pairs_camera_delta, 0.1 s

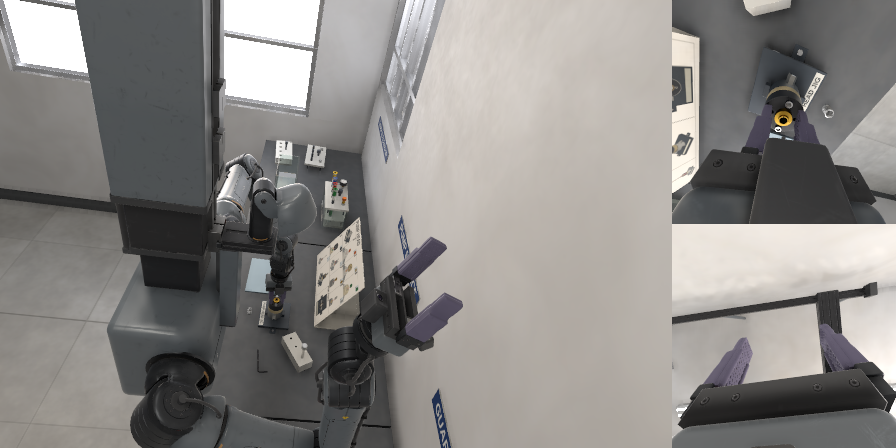R 134 65 553, 54 -66 -52, 2 -61 79, 94. L -232 293 1669, -17 77 62, -97 -1 -25, 34. Base. Camera 1398, 17 -77 -62

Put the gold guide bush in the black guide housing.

R: position x=+0 y=+0 z=+0 | L: position x=+0 y=-10 z=-8 rotation rx=+0.0 ry=-0.4 rz=-0.3 | base forward=+0 left=+0 turn_left=+0.0
